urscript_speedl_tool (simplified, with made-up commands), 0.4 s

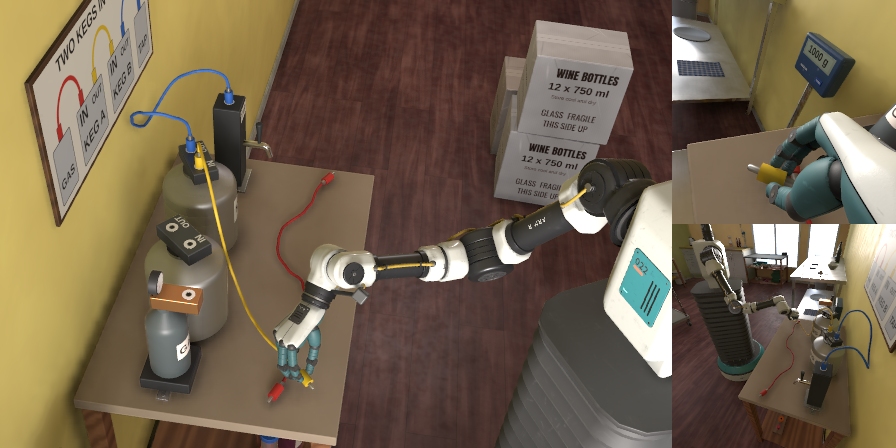R 23 1350 1002, 10 93 -34, -75 -15 -64, 14, tips 16 31 124, 23 59 125, 6 60 126, -10 40 61, -21 39 55. Base. Camera 2163, 5 69 73, 100 -7 0

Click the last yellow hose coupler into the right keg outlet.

speedl(in_tool([-0.053, 0.064, -0.204, -0.04, -0.63, -0.29]), a=5)
rq_move(255)
set_thumb([-0.003, 0.001, -0.002])
set_index([0.000, 0.000, 0.000])
set_middle([0.000, 0.000, 0.000])
set_ring([0.000, 0.000, -0.007])
set_little([0.001, 0.002, -0.005])
set_base([0.000, 0.000, 0.000])
